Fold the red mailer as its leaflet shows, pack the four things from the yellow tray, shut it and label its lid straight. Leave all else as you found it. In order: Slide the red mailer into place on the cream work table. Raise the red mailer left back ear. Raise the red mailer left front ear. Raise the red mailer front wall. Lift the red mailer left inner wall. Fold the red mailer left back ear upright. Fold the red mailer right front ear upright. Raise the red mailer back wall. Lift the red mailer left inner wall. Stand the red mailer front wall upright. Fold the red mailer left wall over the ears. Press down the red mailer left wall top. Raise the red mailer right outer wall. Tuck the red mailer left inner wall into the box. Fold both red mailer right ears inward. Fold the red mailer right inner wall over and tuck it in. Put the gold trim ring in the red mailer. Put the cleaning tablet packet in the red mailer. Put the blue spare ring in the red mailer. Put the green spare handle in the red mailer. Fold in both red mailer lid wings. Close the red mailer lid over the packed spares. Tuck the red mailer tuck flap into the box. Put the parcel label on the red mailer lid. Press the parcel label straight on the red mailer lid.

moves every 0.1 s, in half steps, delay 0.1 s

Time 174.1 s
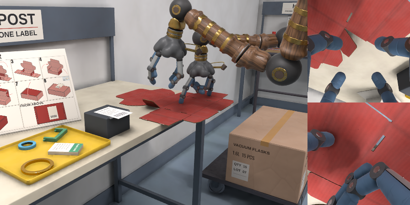C517 R556597605504600505424506435174t500434677i475500612m496628669r517500647e656528613 L509563549478595520564530429080t500550679i550500679m500450679r450500679e605542493

L528506467517492511500
L531510469514498508500
L535512472511500508500
L537514471511500508500
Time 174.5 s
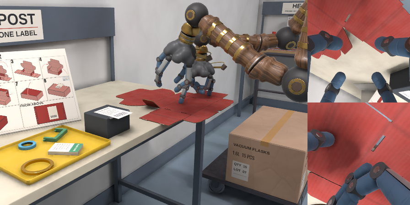C517 R556597605504600505424506435174t500434677i475500612m496628669r517500647e656528613 L514564543468590530564544437080t500550679i550500679m500450679r450500679e607548464

L543518470512500509500e508488368
L549522464513500511500e527482369
L554524461514502513500e542474377
L559526459514502513500e560466381
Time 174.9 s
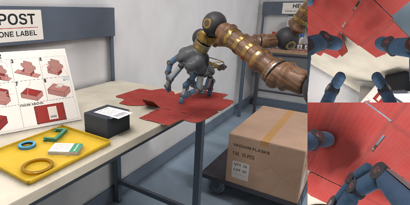C517 R555597605504600505424506435174t500434677i475500612m496628670r517500647e656528613 L524568536460584537560554441080t500550679i550500679m500450679r450500679e608545434

L567528452515502515500e584458386
L573530449518502516500e603448392
L573530451518500517500e598438396
L572530452517500518500e587430405
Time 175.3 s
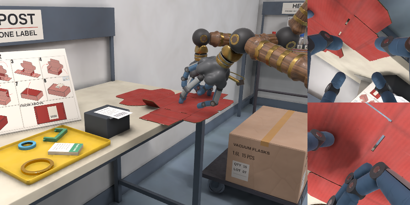C517 R555597605504600505424506435174t500434677i475500612m496628670r517500647e656528613 L538574526451574547553568448080t500550679i550500679m500450679r450500679e625536409

L551520468513502511500e560448438
L522508486e523478476
Le500496496
hold
